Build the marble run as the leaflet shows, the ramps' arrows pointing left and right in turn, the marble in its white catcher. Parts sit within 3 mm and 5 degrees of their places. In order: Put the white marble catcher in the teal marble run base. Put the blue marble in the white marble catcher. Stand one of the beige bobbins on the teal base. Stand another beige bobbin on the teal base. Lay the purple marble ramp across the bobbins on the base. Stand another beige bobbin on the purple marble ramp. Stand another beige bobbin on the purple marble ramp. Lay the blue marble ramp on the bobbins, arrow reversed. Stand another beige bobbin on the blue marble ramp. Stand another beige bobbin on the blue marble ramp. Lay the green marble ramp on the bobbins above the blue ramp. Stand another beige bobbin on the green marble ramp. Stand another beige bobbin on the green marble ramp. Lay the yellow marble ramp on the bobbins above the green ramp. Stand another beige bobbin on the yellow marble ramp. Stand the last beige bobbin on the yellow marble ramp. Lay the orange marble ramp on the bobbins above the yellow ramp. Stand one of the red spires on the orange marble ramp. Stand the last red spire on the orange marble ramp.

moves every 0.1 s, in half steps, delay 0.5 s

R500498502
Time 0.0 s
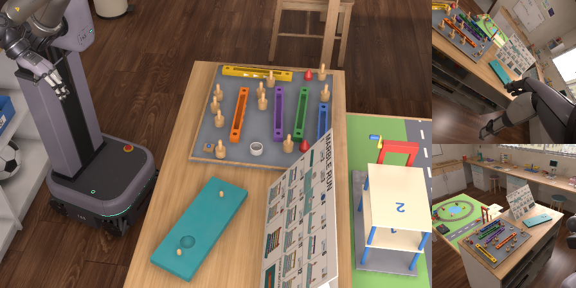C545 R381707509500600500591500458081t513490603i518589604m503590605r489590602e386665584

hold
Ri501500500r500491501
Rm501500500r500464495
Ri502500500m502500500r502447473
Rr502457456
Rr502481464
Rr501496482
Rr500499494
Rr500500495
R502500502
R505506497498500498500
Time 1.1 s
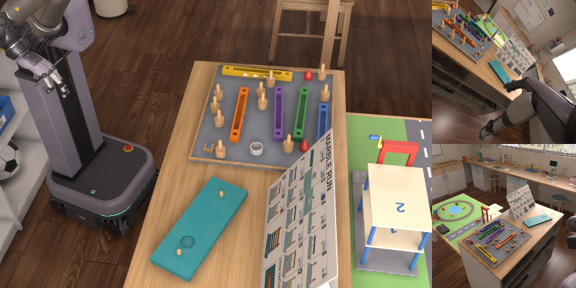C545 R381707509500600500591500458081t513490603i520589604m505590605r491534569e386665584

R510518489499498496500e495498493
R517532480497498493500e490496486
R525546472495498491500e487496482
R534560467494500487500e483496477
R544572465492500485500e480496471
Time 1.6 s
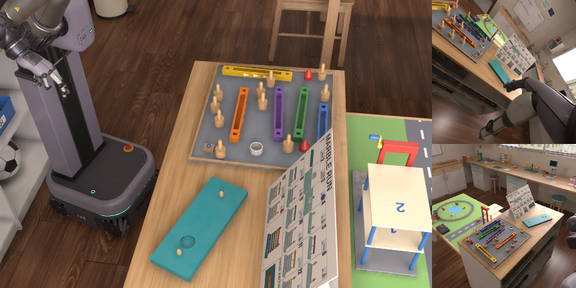C545 R381707509500600500591500458081t513489603i520589604m505590605r491533556e386666584

R554584464493502483500e475496466
R566592468495502481500e472496461
R576600478497506479500e468496458
R586602492499508480500e464496458
R596602507501512480500e460498457
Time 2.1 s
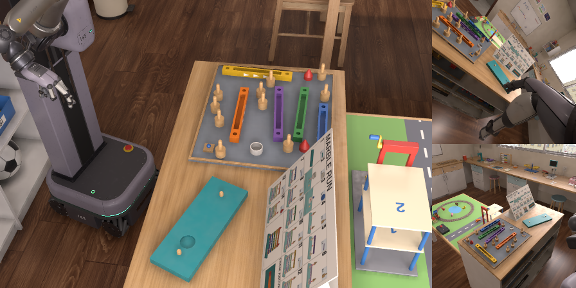C545 R386717503507600497591493459081t513489603i520589604m505590605r491533556e384665579

R605598529505512483500e456498457
R611590550510512487500e454500456
R616578575516512490500e452502458
R616560599521508495500e452504458
R612540623524504500500e450506460
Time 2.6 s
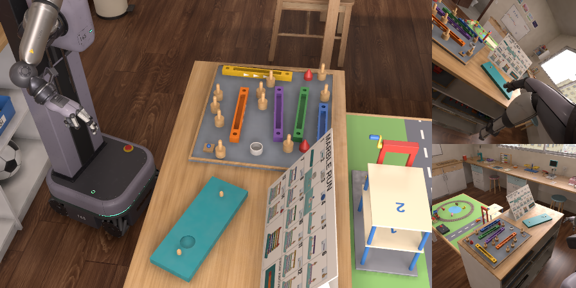C545 R402738497521598495588479457081t513489603i520589604m505590605r491533556e377664570

R603520640527498506500e451506462
R590506648526492514500e457510465
R572494643521486522500
R560490621508472526500e469530451
R549486587494458523500e470548434
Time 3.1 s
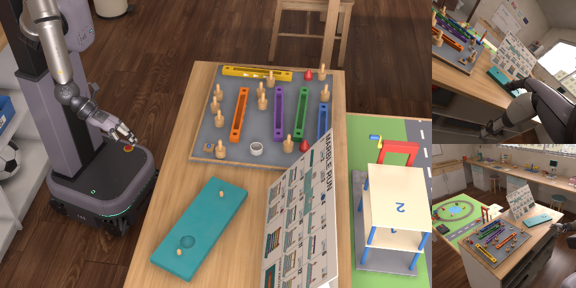C545 R427756511528596503582477447081t513489603i520589604m505590605r491533556e367665561

R538480553485448518500e470562424
R528472525480450511500e471566430
R519464507481456507500e471562441
R511460496481462505500e473556451
R504460488485468504500e474550459
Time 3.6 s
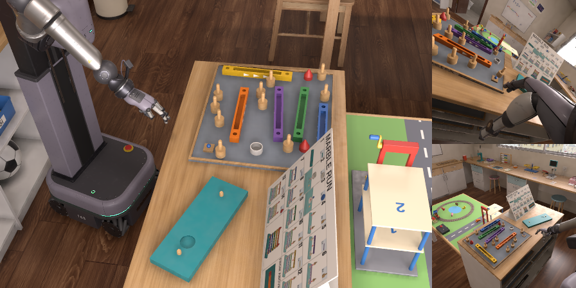C545 R444757540514597518589496454081t513489603i520589604m505590605r491533556e360669552

R499464484488476502500e477542468
R495470481489482502500e479534476
R495476483492488501500e484526483
R496482489494492501500e489518490
Re493510495
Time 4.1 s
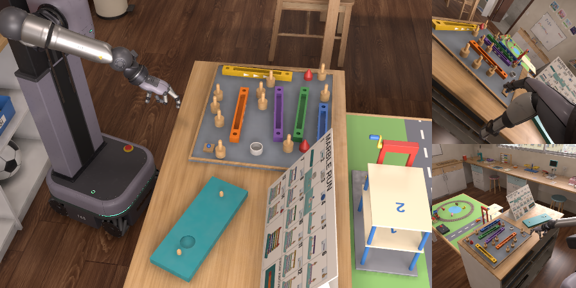C545 R448750544501600507599499487081t513489603i520589604m505590605r491533556e354682540

hold
R500498502
hold
hold
hold
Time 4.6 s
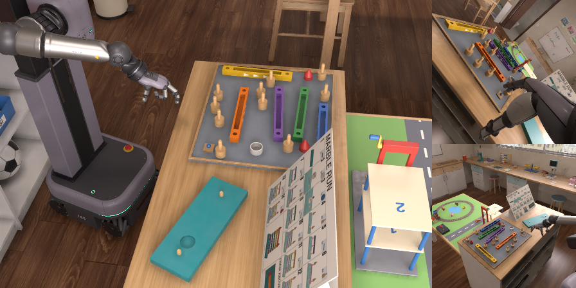C545 R447745540500600500600500498081t513489603i520589604m505590605r491533556e351687537

hold
R499498504
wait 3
B501499501
B505494506
R502498502 B512485515
B519476524
B526469531
B532463537
B537458543
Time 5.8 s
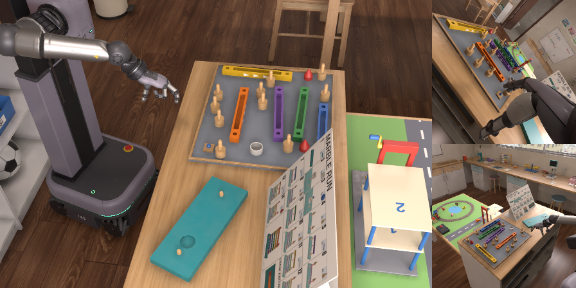C545 R448744540500600500600500499081t513489603i520589604m505590605r491533556e352687535

B541454548
B543451551
B545449553
B545449553
B543451551
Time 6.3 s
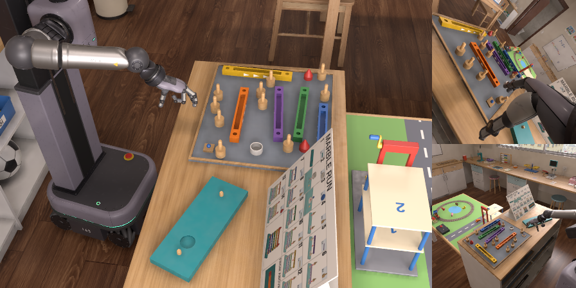C545 R466744531500600500599500511081t513489603i520589604m505590605r491533556e372687515

B540454547
B536459543
B531464537
B525470530
B519478523
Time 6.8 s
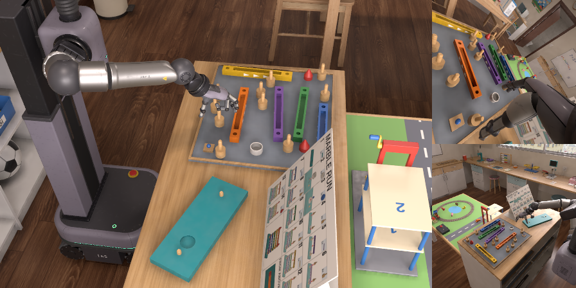C545 R498745522500600500595500530081t513489603i520589604m505590605r491533556e408687489

B512486515
hold
hold
hold
R498494502500496500500t500508501i500489501m500492500 B501499501
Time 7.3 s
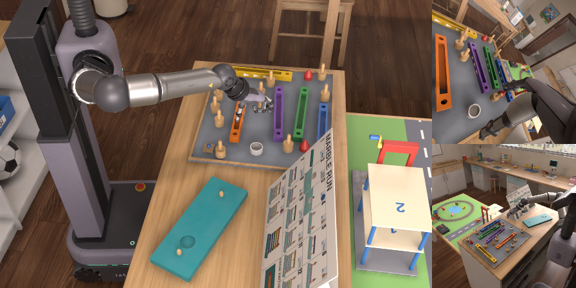C545 R520745520500600500591500542081t513489603i520589604m505590605r491533556e434687476

R500500498500490500500t500512501i500485501m500488500
R496526497500480500500t500512501i500487500m500488500
R492556499500472500500t500505500i500496500m500490500
R491572503500474500500t500505500i500498500m500495500
R496574501i500498500m500499500
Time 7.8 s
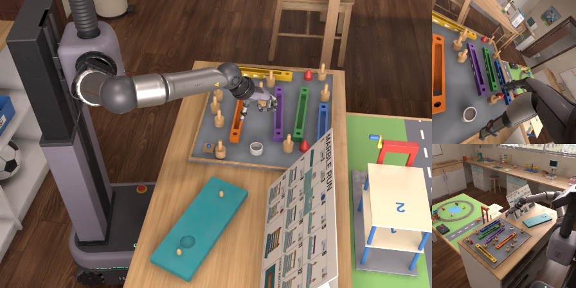C545 R521744521500600500590500544081t513491604i520586605m505588605r491533556e436687475

R498556502500492500500t500513500i500493500m500496500r500501498
R498534502t500503500i500499500m500498500r500501500
Rt500499500m500499500
Ri500503500r500500501
hold
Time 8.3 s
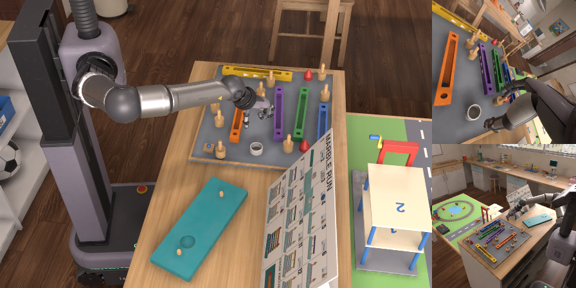C545 R520755521500600500582500557057t513504605i520573605m505574605r491533556e439693472

hold
hold
R500514502
R502530500
R502550500500502500500
R502562500
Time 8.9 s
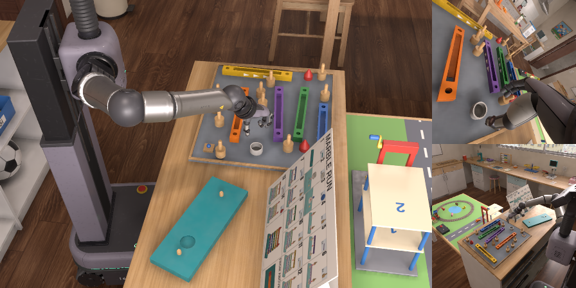C545 R520760520500600500581500558054t513506605i520572605m505572605r491534555e440695472

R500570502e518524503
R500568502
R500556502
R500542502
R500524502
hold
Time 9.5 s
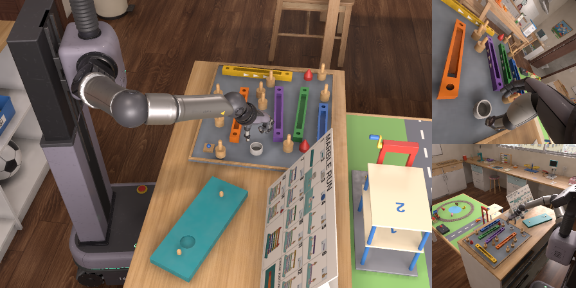C545 R521768520500600500582500558054t513506605i520573605m505572605r491534555e443697473

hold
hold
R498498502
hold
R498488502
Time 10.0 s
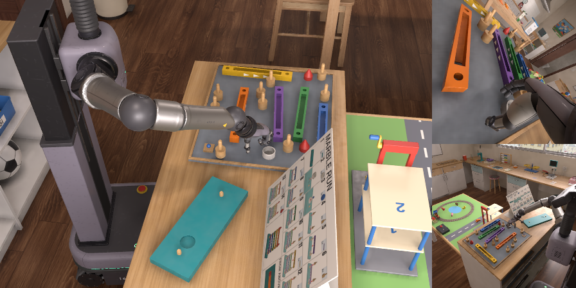C545 R521779520500600500582500558054t513506605i520573605m505572605r491534555e445700474

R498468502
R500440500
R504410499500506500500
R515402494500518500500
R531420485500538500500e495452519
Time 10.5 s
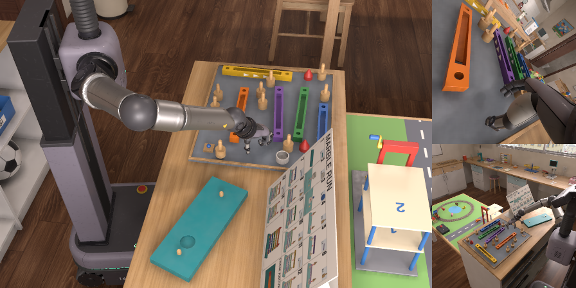C545 R521779520500600500582500558054t513506605i520573605m505572605r491534555e445700474

R548448475500558500500e512446538
R562468469500572500500e527442559
R564482468498574498500e535446570
R555490470498566498500
R544504479498554498500
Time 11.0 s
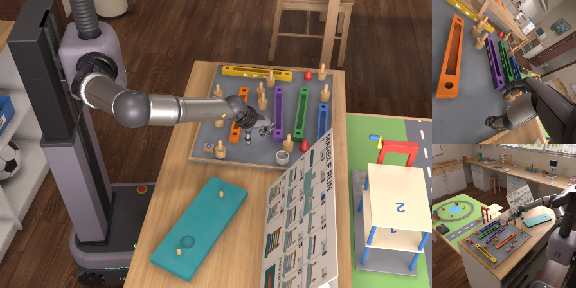C545 R522764519500600500585500553054t513506605i520573605m505572605r491534555e442693475

R529522484500538500500
R517534493500522500500
R509530497500510500500
R502518500
R498508502
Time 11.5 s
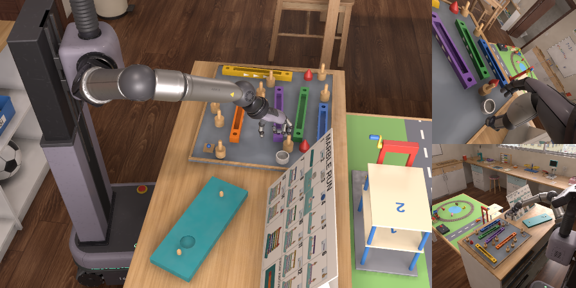C545 R535759513500600500600500506054t513506605i520573605m505572605r491534555e448683488

R498502502
hold
hold
hold
hold
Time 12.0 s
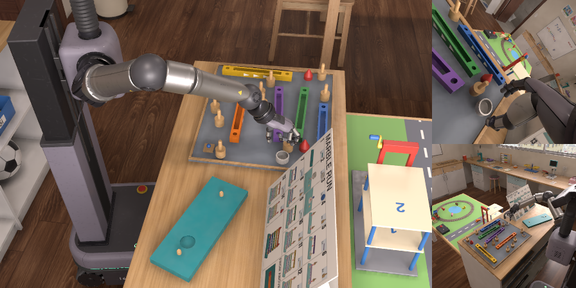C545 R538764511500600500600500492054t513506605i520573605m505572605r491534555e452684492

hold
R496498501
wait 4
Re497516479
Re494534459
Re492550446
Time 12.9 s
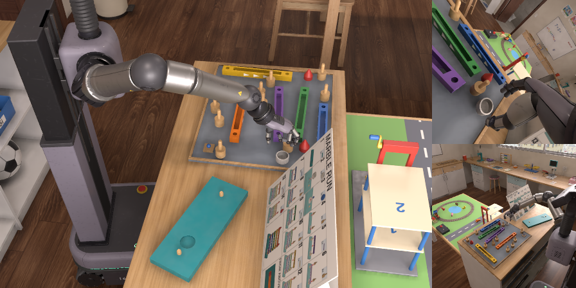C545 R538765511500600500600500492054t513506605i520573605m505572605r491534555e452684492

Re490558446
Re492562450
Re493564456
Re494564463
Re495562469
Re494562473
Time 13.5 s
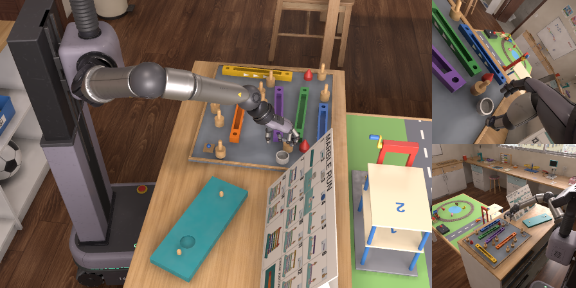C545 R538765511500600500600500493054t513506605i520573605m505572605r491534555e451691485

Re494560477
Re497556483
hold
hold
R500496502
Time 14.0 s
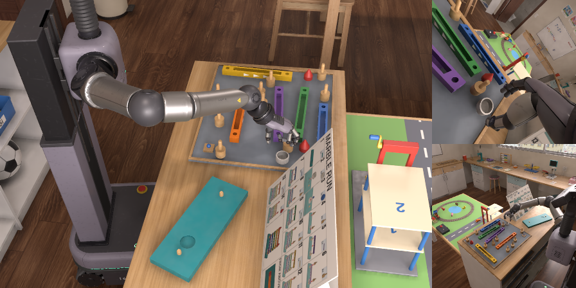C545 R538765511500600500600500492054t513506605i520573605m505572605r491534555e450704477

hold
hold
hold
R508512499
R516528499
